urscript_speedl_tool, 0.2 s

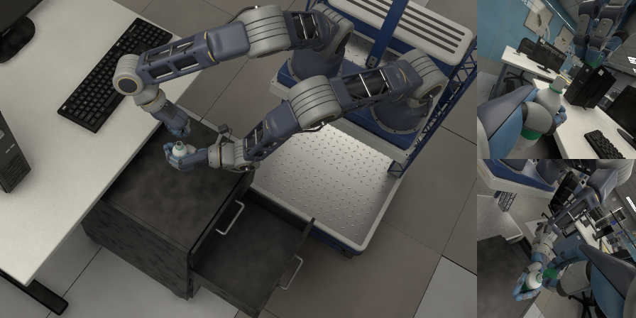R -59 1267 753, 0 100 0, 92 0 -39, 14, tips 13 25 104, 21 51 106, 6 52 105, -9 37 47. L -84 1374 761, -80 15 58, 59 1 81, 0, tips 13 -36 101, 18 -45 103, 3 -38 101, -10 -39 99. Camera 2233, 7 88 47, 100 -8 0

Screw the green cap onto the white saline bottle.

speedl(in_tool([-0.029, 0.055, 0.036, 0.02, 0.01, -0.71]), a=5) # right
rq_move(255) # right
set_thumb([0.000, 0.000, 0.000]) # right
set_index([0.000, 0.000, 0.000]) # right
set_middle([0.000, 0.000, 0.000]) # right
set_ring([0.000, 0.000, 0.000]) # right
speedl(in_tool([0.000, 0.000, 0.000, 0.00, 0.00, 0.00]), a=5) # left
rq_move(255) # left
set_thumb([0.000, 0.000, 0.000]) # left
set_index([-0.002, 0.020, -0.009]) # left
set_middle([0.000, 0.000, 0.000]) # left
set_ring([-0.001, -0.005, 0.005]) # left
